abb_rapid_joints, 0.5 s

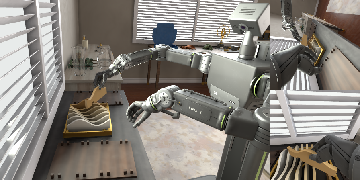R joints 95 64 -101 90 64 -35 89, 661 -324 940, 38 52 -76, 84 -55 4, 7, tips 13 28 105, 17 49 106, 3 47 105, -11 46 102, -23 44 92. L joints 86 40 -86 101 84 -42 -43, 576 42 921, 56 -6 -83, 6 100 -3, 26, tips 13 -20 105, 18 -59 105, 3 -59 105, -11 -59 102, -23 -60 92. Torso joints 617. Base. Camera 819 711 1331, -31 -88 -36, -95 31 6
T_ROB_R: MoveAbsJ [95.0,63.6,-100.6,89.7,63.9,-34.6,88.5], vmax, fine, tool0;
T_ROB_R: g_MoveTo 7.1;
T_ROB_R: Set_thumb [13.0,28.1,104.8];
T_ROB_R: Set_index [17.3,48.6,105.8];
T_ROB_R: Set_middle [3.5,46.9,105.2];
T_ROB_R: Set_ring [-10.8,45.5,102.5];
T_ROB_R: Set_little [-22.7,44.0,91.7];
T_ROB_L: MoveAbsJ [85.7,40.0,-86.3,100.6,83.8,-41.8,-43.1], vmax, fine, tool0;
T_ROB_L: g_MoveTo 25.8;
T_ROB_L: Set_thumb [12.7,-20.2,104.5];
T_ROB_L: Set_index [17.5,-58.5,105.2];
T_ROB_L: Set_middle [3.4,-58.7,105.2];
T_ROB_L: Set_ring [-10.6,-59.2,102.4];
T_ROB_L: Set_little [-23.0,-60.4,91.5];
Set_torso [616.7];
Set_base [0.0,0.0,0.0];

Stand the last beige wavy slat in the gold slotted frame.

T_ROB_R: MoveAbsJ [94.9,63.5,-100.6,89.3,64.2,-34.4,88.2], vmax, fine, tool0;
T_ROB_R: g_MoveTo 0.0;
T_ROB_R: Set_thumb [10.6,43.7,99.6];
T_ROB_R: Set_index [17.2,40.3,102.4];
T_ROB_R: Set_middle [3.8,41.7,103.5];
T_ROB_R: Set_ring [-10.0,44.0,102.0];
T_ROB_R: Set_little [-23.2,44.6,92.2];
T_ROB_L: MoveAbsJ [85.7,39.7,-86.4,100.4,83.7,-41.9,-43.0], vmax, fine, tool0;
T_ROB_L: g_MoveTo 26.3;
T_ROB_L: Set_thumb [12.4,-19.4,104.4];
T_ROB_L: Set_index [17.5,-58.6,105.1];
T_ROB_L: Set_middle [3.5,-58.7,105.2];
T_ROB_L: Set_ring [-10.6,-59.2,102.6];
T_ROB_L: Set_little [-23.0,-60.6,91.5];
Set_base [-29.4,93.0,2.6];
